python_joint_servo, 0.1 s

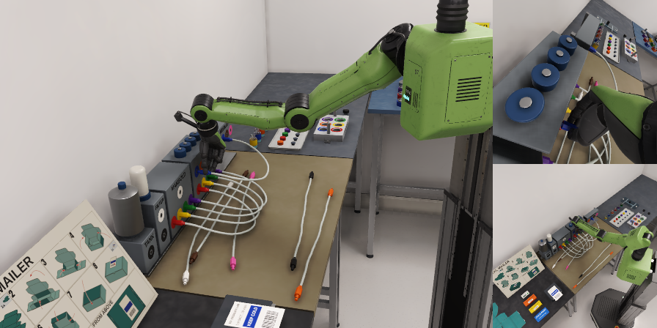R joints 47 22 51 -103 108, 597 -408 981, 24 29 -93, -53 -76 -37, 8, tips 13 33 124, 23 55 126, 7 56 125, -10 43 56. Torso joints 829. Base. Camera 690 1109 1720, -13 -89 -43, -98 17 -6
arm.servo_j([0.824, 0.390, 0.884, -1.806, 1.890])
arm.gripper.move(0.008)
arm.move_thumb(0.013, 0.033, 0.124)
arm.move_index(0.023, 0.055, 0.126)
arm.move_middle(0.007, 0.056, 0.125)
arm.move_ring(-0.010, 0.043, 0.056)
torso.move(0.829)
base.move(0.000, 0.000, 0.000)

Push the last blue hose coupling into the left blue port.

arm.servo_j([0.841, 0.389, 0.858, -1.785, 1.880])
arm.gripper.move(0.000)
arm.move_thumb(0.017, 0.054, 0.117)
arm.move_index(0.021, 0.043, 0.121)
arm.move_middle(0.005, 0.047, 0.120)
arm.move_ring(-0.010, 0.043, 0.055)
